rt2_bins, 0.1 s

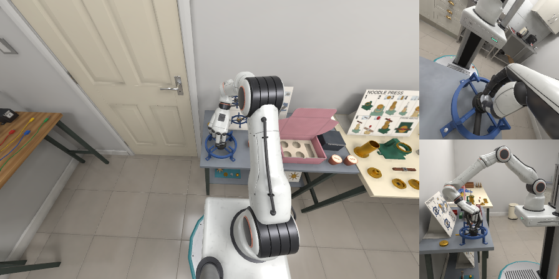R 539 110 98, -4 1 -100, -96 26 4, 16, tips 22 48 176, 33 84 177, 9 88 178, -14 58 84, -30 58 76. Base. Camera 15 160 829, 58 3 -81, 5 -100 0

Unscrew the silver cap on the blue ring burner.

0 128 128 128 128 128 161 253 128 128 128 128 128 128 128 128 128 128 128 128 128 128 127 128 128 128
